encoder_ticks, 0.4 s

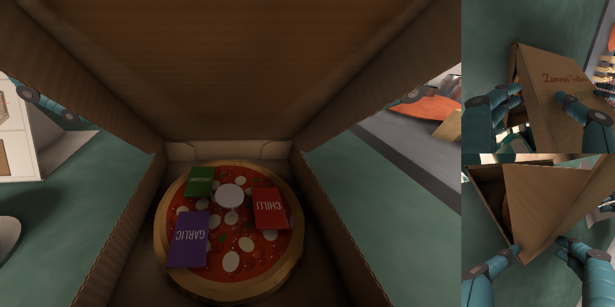R joints 98 81 -90 127 112 -42 -16, 379 -115 175, 3 56 -83, 32 78 54, 55, tips 0 -37 145, 12 35 147, -12 36 147. L joints 97 82 -89 125 -65 44 -29, 385 128 175, 3 -56 -83, 16 -82 56, 54, tips 0 36 145, 12 -35 146, -12 -35 147. Torso joints 471. Base. Head -1 38. Camera 194 -1 234, 79 -1 -62, -1 -100 0
3159,2969,1025,3489,3326,1568,1871,55,0,-37,145,12,35,147,-12,36,147,3147,2986,1034,3472,1304,2546,1716,54,0,36,145,12,-35,146,-12,-35,147,471,0,0,2048,2038,2483

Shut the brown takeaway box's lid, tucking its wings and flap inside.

3159,2969,1025,3489,3325,1568,1871,55,0,-37,145,12,34,146,-12,35,147,3147,2979,1028,3490,1278,2530,1748,54,0,36,145,12,-35,147,-12,-36,146,471,0,0,2048,2038,2483
